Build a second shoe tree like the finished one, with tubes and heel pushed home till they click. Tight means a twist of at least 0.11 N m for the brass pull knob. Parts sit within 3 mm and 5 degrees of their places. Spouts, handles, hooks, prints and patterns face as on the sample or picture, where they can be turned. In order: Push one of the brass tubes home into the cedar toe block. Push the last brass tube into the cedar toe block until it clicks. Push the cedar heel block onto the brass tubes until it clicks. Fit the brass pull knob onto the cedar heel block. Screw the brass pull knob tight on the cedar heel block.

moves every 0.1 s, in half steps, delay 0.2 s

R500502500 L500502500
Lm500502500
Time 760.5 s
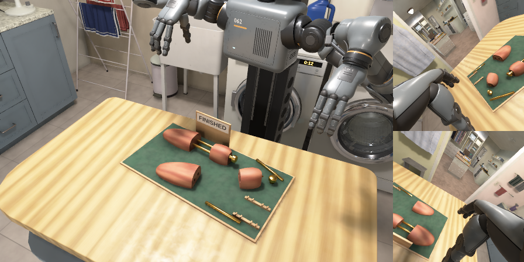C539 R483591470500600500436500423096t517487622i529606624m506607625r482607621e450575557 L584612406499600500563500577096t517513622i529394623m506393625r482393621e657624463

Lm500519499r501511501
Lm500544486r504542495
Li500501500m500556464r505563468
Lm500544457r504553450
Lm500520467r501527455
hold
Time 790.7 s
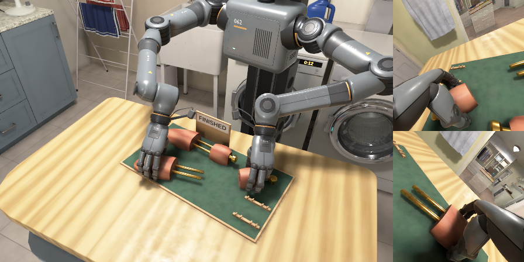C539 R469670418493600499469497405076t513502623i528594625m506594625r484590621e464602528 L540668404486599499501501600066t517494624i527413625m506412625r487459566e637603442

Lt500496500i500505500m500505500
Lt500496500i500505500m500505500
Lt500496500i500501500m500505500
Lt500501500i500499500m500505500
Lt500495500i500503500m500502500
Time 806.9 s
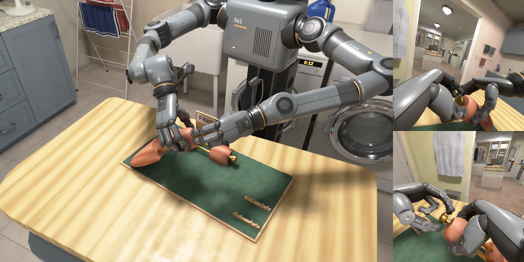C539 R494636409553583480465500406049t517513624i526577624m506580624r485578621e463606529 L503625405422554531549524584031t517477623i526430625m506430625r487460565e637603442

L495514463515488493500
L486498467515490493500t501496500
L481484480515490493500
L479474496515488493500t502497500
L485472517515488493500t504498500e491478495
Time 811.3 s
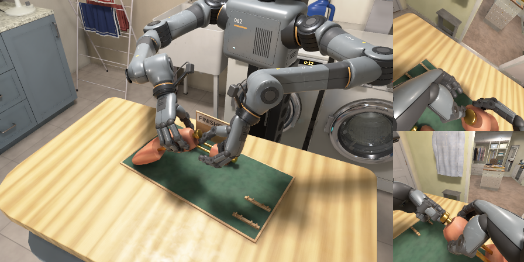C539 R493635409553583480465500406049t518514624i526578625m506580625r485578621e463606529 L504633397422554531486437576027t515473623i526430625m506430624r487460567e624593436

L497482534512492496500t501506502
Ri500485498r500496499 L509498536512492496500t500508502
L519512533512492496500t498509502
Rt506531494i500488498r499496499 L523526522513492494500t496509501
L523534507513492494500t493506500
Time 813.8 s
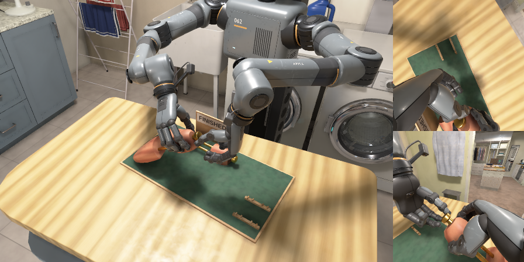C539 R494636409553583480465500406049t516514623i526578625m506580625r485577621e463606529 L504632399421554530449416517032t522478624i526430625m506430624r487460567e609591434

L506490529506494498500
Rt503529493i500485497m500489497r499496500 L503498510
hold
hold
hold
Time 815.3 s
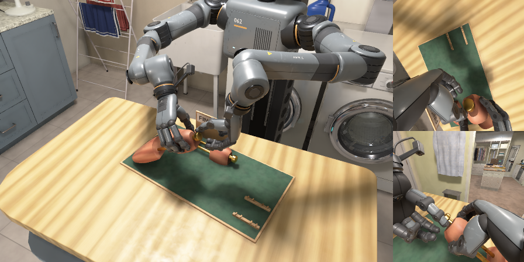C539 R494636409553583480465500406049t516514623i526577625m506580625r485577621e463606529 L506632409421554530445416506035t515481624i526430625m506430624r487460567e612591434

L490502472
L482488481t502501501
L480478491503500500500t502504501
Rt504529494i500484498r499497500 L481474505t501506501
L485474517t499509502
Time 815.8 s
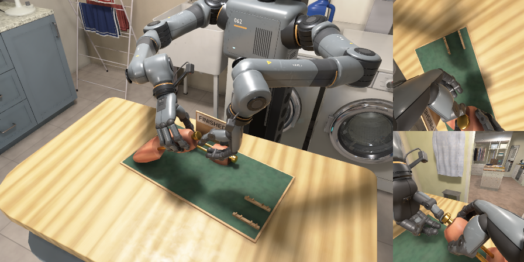C539 R493635409553583480465500406049t517514623i526578625m506580624r485577621e463606529 L506635402421554530445417505024t517470622i526430625m506430624r487460567e609592434

L496482529500500500500t497511502e510482502
Rt505531493i500487497m500492498r499497500 L501490533t494513502e514486501
Ri500490498r499497500 L495490519502500499500t492511501
Rt507533494i500491498r499497500 L491492502t492505500
Rt506532493i500488497r499497500 L493496495t495501500
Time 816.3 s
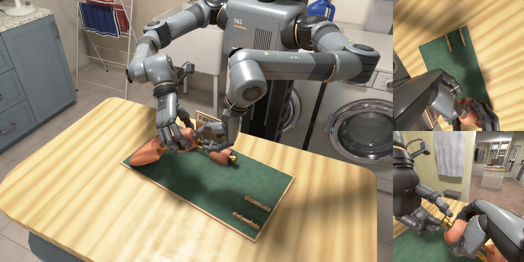C539 R494636409553583480466499406048t514511624i526574625m506578624r485577621e463606530 L504629405421554530444417503031t522477624i526430625m506430624r487460567e608590434

Ri500486497m500490498r499496499 L496498495t500496500
Rt503530493i500485497r499496499 Lt502495499
Ri500485497r499496499 Lt502495499
Ri500485497r499497500
Ri500485497r499497500
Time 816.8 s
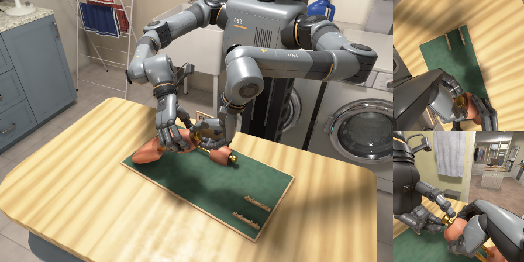C539 R494636409553583480465500406048t519514624i526577625m506579624r485577621e463606529 L502628405422554530444417502033t515480624i526430625m506430624r487460567e606589433

Rt502530493i500485497r499497500 L501502502
Ri500485497r499496500 L504506502
Ri500485497r499496500 L508510504
Ri500485497r499496499 L513512513t501499500
Rt502530493i500485497r499496499 L516514520t501497500
Ri500486497r499496499 L520518518
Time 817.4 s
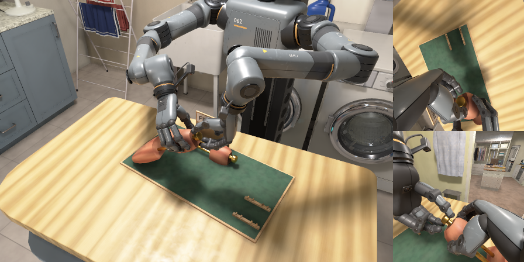C539 R494636409553583480465500406048t518514624i526577624m506579624r485577621e463606529 L503629406421554530444417502033t516479623i526430625m506430624r487460567e607590434

Ri500485497r499497500 L521526506t500494500
Ri500485497r499497500 L515528490t501492500
Rt501529494i500485498r499496500 L508524478
Ri500484498r499496499 L497514471t504494499
Ri500484497r499496499 L489502470
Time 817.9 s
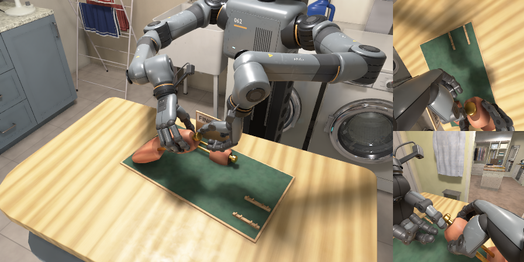C539 R494636409552583480465500406048t518514623i526578624m506580624r485577621e463606529 L507633408421554530444417503032t514478624i526430625m506430624r487460567e612591434

Ri500484497r499496499 L482488481t504501500
Ri500484497r499496500 L480478491t502504501
Ri500485497r499497500 L481474505t501506501
Rt500530493i500485497r499497500 L485474517t499509501
Ri500487498m500491498r499496500 L489478522t497511502
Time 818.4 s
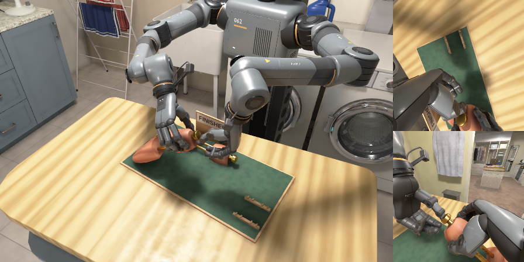C539 R493635409553583480465500406048t518514624i526577625m506579624r485577621e463606529 L505633402422554530444417502022t519468622i526430625m506430624r487460567e607592433

Rt504531493i500488498r499496500 L491482518t495511502
Ri500489499r499496499 L493492511t494508501
Ri500488498r499496499 L497498505t496503500
Ri500487497r499496499 Lt499498499
Ri500486497m500490498r499496500
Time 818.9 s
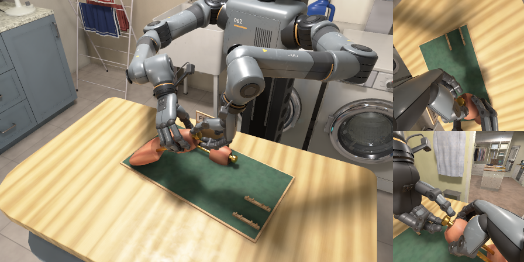C539 R494636409553583480465499406048t516513623i526576625m506579624r485578621e463606529 L502628405421554530444417502033t518479624i526430625m506430624r487460567e606590433

Ri500486497r499496500
Ri500486498r499496500 Lt500498500
Rt504530494i500486498r499496499 Lt500498500i500503500m500503500
Ri500486498r499496499 L501504502t500496500i499505500m500505500
Ri500486497r499496499 Lt500496500i499505500
Ri500486497r499496500 Lt500501500i499506500m500505500
Ri500486497r499496500 Lt500501500i499506500m500505500
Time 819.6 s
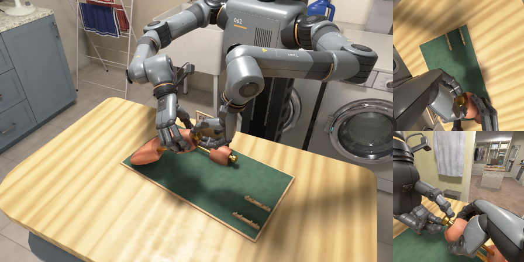C539 R494636409553583480465500406048t516514623i526577625m506580624r485578621e463606529 L502628405421554530444417502028t517476623i525432625m506432624r487460567e606590433

Ri500486497r499496500 Li499506500m500505500
Ri500486497r499496499 Li499506500m500505500
Ri500486497r499496499 Li499506500m500505500
Ri500486497r499496499 L501502502497502503500i500501499m500505500
Rt504530493i500486497r499496500 L500502500481512508500i500500499m500505500
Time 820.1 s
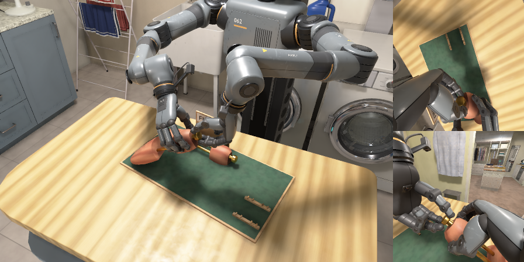C539 R494636409553583480465500406048t517514624i526576625m506580624r485578621e463606529 L502628406422554530444417502021t517477624i525440625m506440625r487460567e606590433

Ri500486498r499496500 L499502498465524513500m500505500
Ri500486498r499496500 L500500500459530516500t501488498i499508498m500503498r500500499
Ri500486498r499496500 L500500500457530517500t501480495i499512497m500506496r500500497e541494506
Ri500485497r499496499 L497500500457530517500t502476494i499513496m500507495
Rt504529494i500485497r499496499 L498502501457530517500t502478494r500500497
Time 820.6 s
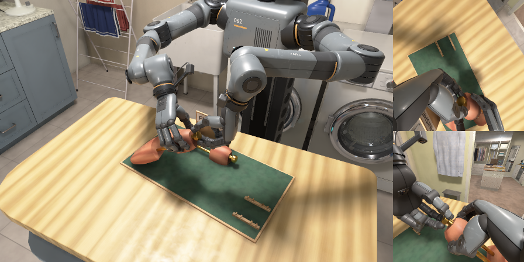C539 R493636409553583480465500406048t517514623i526577625m506580624r485578621e463606529 L502628405422554530454416529018t517477624i525441625m506445625r487460566e612590434

Ri500485497r499496499 L498502501458530519500t502478494i499514495m500508496r500500497
Ri500486497r499496500 L498500501458530519500t503476493i499515494m500510495r500500497
Ri500486497r499497500 L498500501459530516500t503473492i499517494m500511495r500500497
Ri500486497r499497500 L497500503457530517500t503471490i498519493m500512494r500500497
Ri500486498r499496500 L497502503457530517500
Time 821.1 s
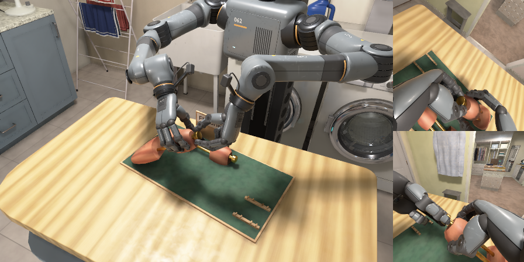C539 R494636409553583480465500406048t517514624i526577625m506579624r485577621e463606529 L502628405421554530481432571015t516475623i525441625m506445624r487460562e622591436

Ri500486498r499496500 L497502503458530519500i498519492r500499498
Rt503530493i500486498r499496500 L497502503458530519500r500499498
Ri500486497r499496499 L497500503457530517500
Ri500486498r499496499 L497500503457530517500e519512508
Ri500487498r499496499 L495500504460530517500i498521491r500499499
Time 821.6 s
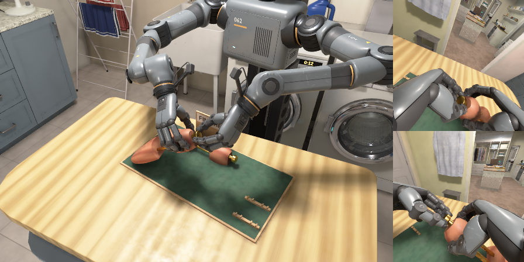C539 R493636409552583480465499406048t517513624i526576625m506579624r485577621e463606530 L502627404421554530513467593015t517474623i525441626m506445624r487459558e631594439

R502502499i500487498r499497500 L497502503470522514500
Ri500487498r499497500 L497500503479514509500
Ri500487498m500491499r499497500 L497500503485512507500t498474491i498523491r500499500
Ri500487498r499497500 L495500504485512507500
R500502500500500500500i500487498r499497500 L500502500503496497500
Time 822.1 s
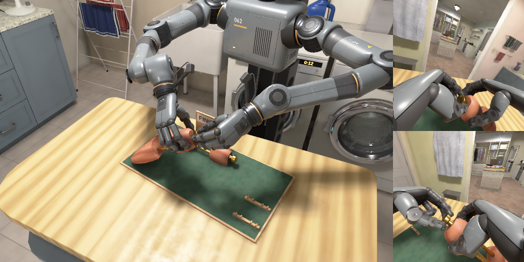C539 R493635409552583480465499406048t517513624i526576624m506579624r485577621e463606530 L502627404422554530536500593013t521473623i525439626m506447624r487458557e635598441

Ri500487498r499497500 L500502500t496474491i498524490m500508495
R498500501i500487498r499496499
Ri500487498r499496499
Ri500487498r499496499
Ri500487498r498497500 L499502498498502501500t495474491
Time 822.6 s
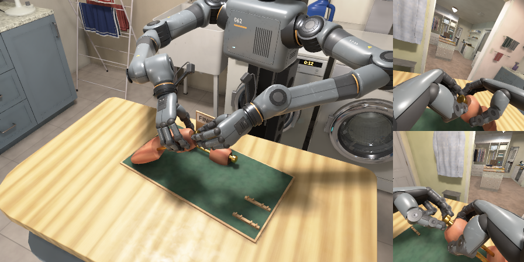C539 R494635409552583479465499406048t517513624i526576625m506579625r485577621e462606530 L502627405422555530536502593013t520473623i525439626m506447624r486457557e635598441

Ri500487497r498497500 L496500498491508505500
Ri500487497r498497500 L496498498487510506500
Ri500487498r498496499 L497498500490506503500
Ri500487498r498496499 Lt504476492m500505498
Ri500487498r498496499 Lt510476493i498526490m500505499
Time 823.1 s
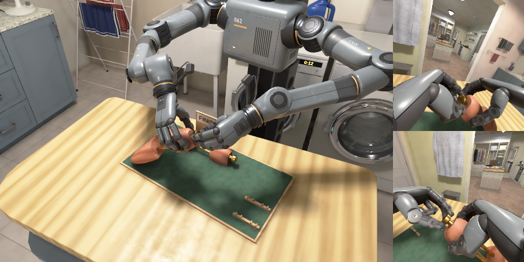C539 R493635409552583479465499406048t517513623i526576624m506579625r485577621e462606530 L501627404422554530540507591011t512471622i525440626m506449622r486457557e635599441

Ri500487498r498497500
Ri500487498r498497500 L498498504497504503500t511476492i498526489
Ri500487498r498497500 L498500504487510506500t512475491
Ri500487498r498496499 L498500504482512507500
Ri500487498r498496499 L498500504491508505500
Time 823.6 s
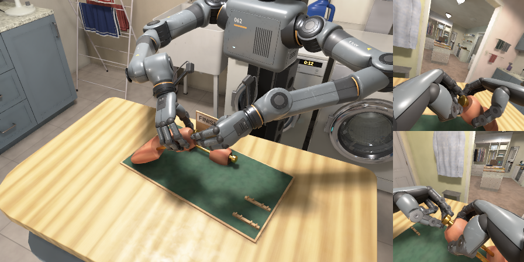C539 R493635409552583479465499406048t517513623i526576624m506579625r485577621e462606530 L501627404422555530541510590006t509469622i524442626m506452622r486457557e635600441

Ri500487498r498496499 Lt511474491m500500501
Ri500487498r498497500
Ri500487498r498497500
Ri500487498r498497500 L497498505494506502500t512474491m500499500
Ri500487498r498496500 L497498505482514507500
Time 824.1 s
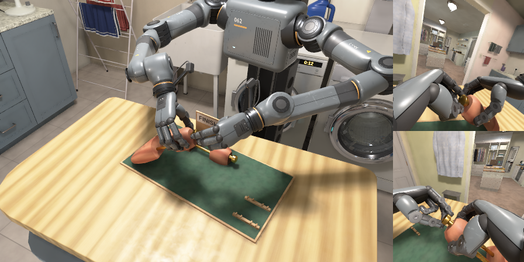C539 R493635409552583479465499406048t517513623i526576624m506579625r485577621e462606530 L502627404421555529545519587006t511469623i525441627m506454622r486457557e635602441

Ri500487498r498496500 L495498507478518511500
Ri500487498r498496499 L495498507485512507500t511475491m500506495
Ri500488498r498496499
Ri501488498r498497499 L495498507
Ri501488498r498497500
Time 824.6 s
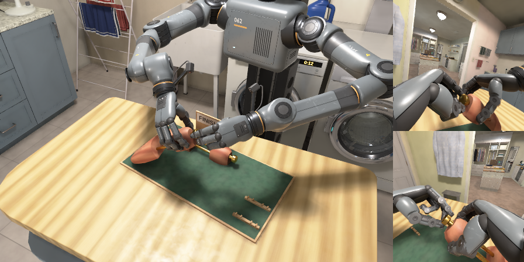C539 R493635409552583479465499406048t517513623i526575624m506578625r485577621e462606530 L502627403422555529552532579005t515470623i525440627m506456620r486457557e635605441

Ri501488498r498497500 L500502500500500500500m500500501
Ri501488498r498497500
Rt505531493i501488498r498497500
Ri501488498r498497499
Ri501488498r498496499
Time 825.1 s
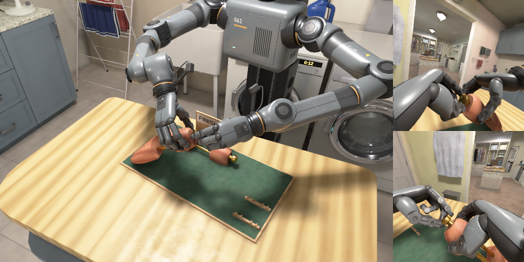C539 R493635409552583479465499406048t517513623i526576624m506579625r485577621e462606530 L502627403422555529552532579004t515470623i525440627m506458619r486457557e635606442

Ri501488498r498496499 L500502500500500500500
Ri501488498r498497500 L500502500
Ri501487498r498497500
Ri501487498r498497500
Ri501487498r498497500 Lt508477492i498525489m500501499
Rt503531494i501487498r498497500 Lt504489498i499512497
Ri501487498r498497499 Lt500501500i500499500m500499500
Ri501487498r498496499
Ri501487498r498496499 Lt500501500i500499500m500497501
Ri501487498r498497500 Lt501502500i500499500m500497501
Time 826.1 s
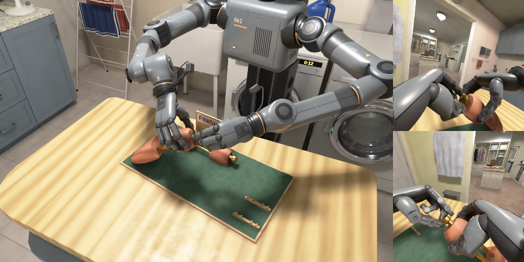C539 R493635409552583480465499406048t517513624i526576625m506579625r485577621e463606530 L502628403422555529552532579006t515471624i525439627m506459618r486457557e635606442

Ri501487497r498497500 Lt501503499i500497499m500495500
Ri501486497r498497500 Lt502508500i501488498m500484503r500502504
Rt503530493i501486497r498496500 Lt502512499i501488496m500474504r500502506
Ri501486498r498496500 Lt501507500i501492498m500473504r500502508
Ri501486498r498496499 Lt501501500i500499499m500483503
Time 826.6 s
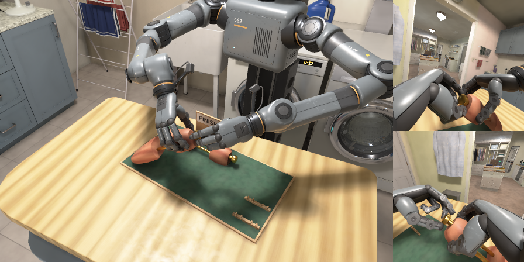C539 R493635409552583480465499406048t517514624i526577624m506579625r485578621e463606530 L502627403422555529552532579021t516477623i525432626m506448620r487458558e635606441

Ri501486498r498496499 Lt500496501m500495502r500500504
Ri501486497m500490497r498496499 Lt500495500m500501501
Ri501486497r498496500 Lt500496500i500501500
Ri501486497r498496500 Lr500500501
Ri501486498r498496500 Lm500501500
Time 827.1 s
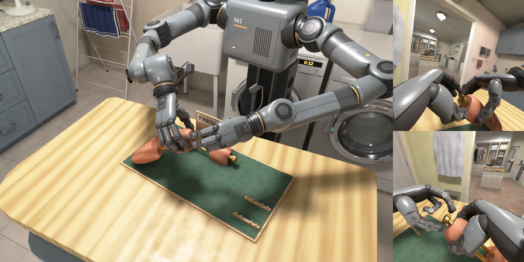C539 R493635409552583480465499406048t517514624i526577625m506580625r485578621e463606530 L502627403422555529552532579035t517479623i526428624m506428624r487460566e635606441

Ri501486498r498496499
Ri501486498r498496499 L499498506
Ri501485498r498496499 L496496511501502502500
Ri501485498r498496500 L496496511
Ri501485498r498497500 L499498508503500500500
Ri501485498r498497500 L501500504516488495500
Ri501485498r498496500 L500502500535474487500
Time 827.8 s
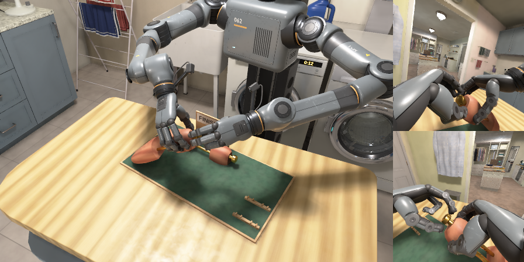C539 R493635409552583480465499406048t517514624i526577625m506580624r485578621e463606530 L501627405422555530552532579033t517478623i526429624m506429624r487460567e635606441

Ri501485498r498496500 L500500500552462478500
Ri501485497r498496499 L502500499564454474500
Ri501485497r498496499 L503502500567452474500
Ri501485497r498496499 L501504502562456475500
Ri501486497r498496500 L501504502542472481500
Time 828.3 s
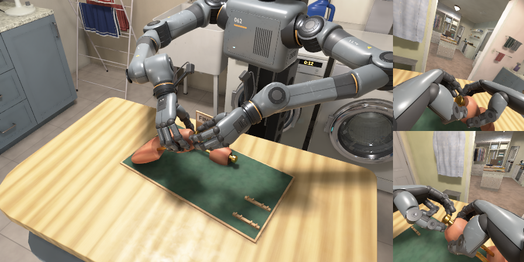C539 R493635409552583480465499406048t517514624i526577625m506580624r485578621e463606530 L501626405421554530530492595033t517478623i526429624m506429624r487460567e634597440

Ri501486498r498497500 L500502500516488492500
Ri501486498r498496500
Ri501485498r498496500 L500500500499500498500
Ri501485498r498496499
Ri501485498r498496499 L501502502
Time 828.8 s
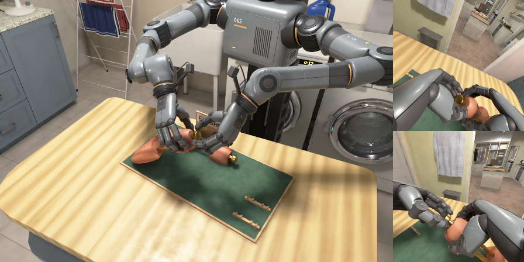C539 R493635409552583480465499406048t517514624i526577625m506580624r485578621e463606530 L501627405421554530506459591033t517478623i526429624m506429624r487460567e629594438

Ri501485497r498496499
Ri501485497r498496500 L500502497t500496500i500503500m500504500
Rt502529493i501485497r498497500 L501504494
Ri501486498r498497500 L501506494i500503500m500504500
Ri501485498r498496500 Lt500502500i500503500m500504500
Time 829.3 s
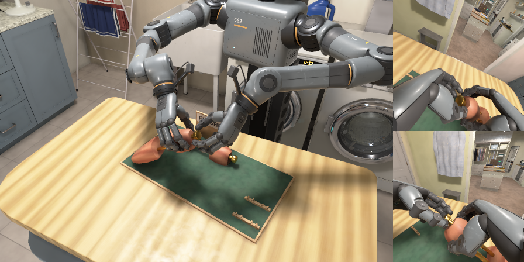C539 R493635409552583480465499406048t518514624i526577625m506580624r485578621e463606530 L501627404422555529506459591029t517476623i526430624m506431624r487460567e629594438

Ri501485498r498496499 Li500503500m500504500
Ri501485497m500489498r498496499 Lt500501500i500503500m500504500
Ri501485497r498496499 Li500503500m500505500
Ri501485497r498496500 Li500503500m500504500
Ri501485498r498497500 Li500503500m500505500
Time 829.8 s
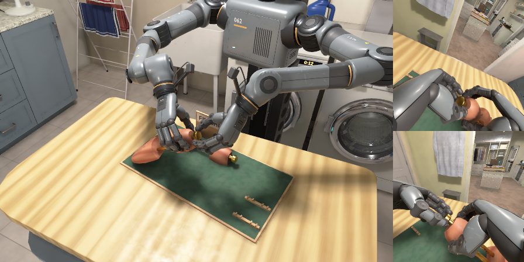C539 R493635409552583480465499406048t517514624i526577625m506580625r485578621e463606530 L501627404422555530506459591026t517477623i525434624m506436624r487460567e629594438

Ri501485498r498496500 Li500504500m500505500
Ri501485498r498496500 L498500501491506505500m500505500
Ri501485497r498496499 L498500501479516509500i500504500m500505500
Ri501485497r498496499 L500500503472522510500i500504500m500499500e518498506
Ri501485497r498496499 L500500503470522511500i500504500
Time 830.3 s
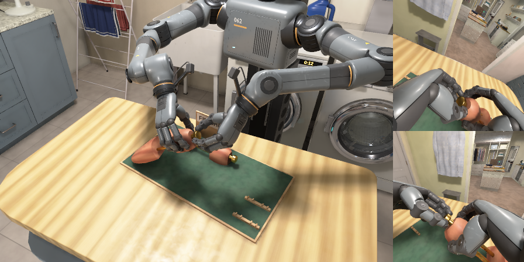C539 R493635409552583480465499406048t517514624i526577625m506580625r485578621e463606530 L501627404421554529510464593020t517478624i525439624m506443625r487460567e629594438

Ri501486498r498497500 L498500501472520513500t500496500i500500499m500502499
Ri501486498r498497500 L498502501473520512500t501485497i500505498m500509497r500500498
Ri501486498r498497500 L500502503473518512500t502475493i499510496m500513494r500500497
Ri501485498r498496500 L500500503475518510500t501479494i499509497m500511495
Ri501486498r498496500 L500500503476516509500i499510497r500500497
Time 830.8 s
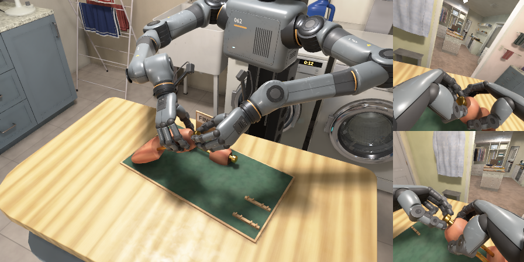C539 R493635409552583480465499406048t517514624i526577625m506580625r485578621e463606530 L501627404422555530531492595017t517476624i525441624m506444625r487460566e633596440

Ri501486498r498496500 L498500501478516511500t500478494i499511496m500511495r500500497
Ri501486498r498496499 L498502501479516509500t499476492i499513495m500512494
Ri501486498r498496499 L500502503481516508500t499473491i499515494m500513493r500500497
Ri501486498r498496499 L500500503487510506500t497473491
Ri501486498r498497500 L498500501493504504500r500500497
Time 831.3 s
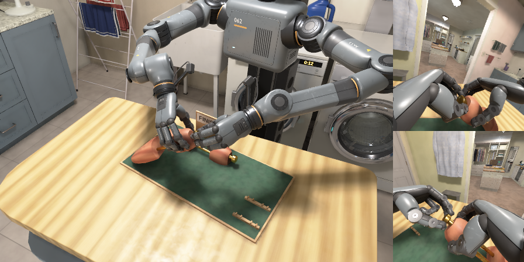C539 R493635409552583479465499406048t517514624i526577625m506580625r485578621e463606530 L501627404422555530544515588015t521474623i525440624m506446624r487460561e635601441

Ri501486498r498497500 Lr500499497
Ri501486498r498497500
Ri501486498r498496500 Lt498476492i499514495m500510495
Rt502529494i501486498r498496500 Lt499489497i500506498m500505498r500500501
Ri501486498r498496500 Lt501500500i500499500m500499500r500501501
Ri501486498r498496499 Lt500501500
Ri501486498r498496499 Lt500502500i500499500m500498500
